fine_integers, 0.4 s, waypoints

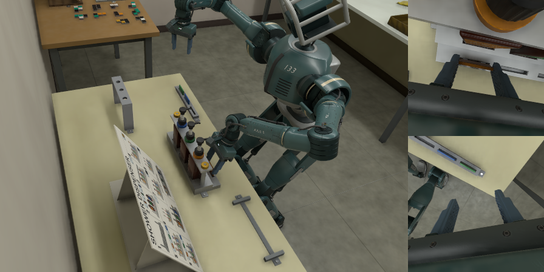R 400 -351 231, 0 0 -100, 67 -74 0, 63. L 474 188 52, 34 0 -94, -1 -100 0, 55. Base. Camera 909 898 995, -34 -63 -69, -91 40 9
39962,-35066,23083,29316,11241,18,6284,47422,18777,5244,-30937,130,-5456,5471,0,0,0

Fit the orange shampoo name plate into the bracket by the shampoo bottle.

39951,-35042,23091,29315,11241,19,6283,47410,18810,4336,-30947,133,-5454,4923,7,2,0
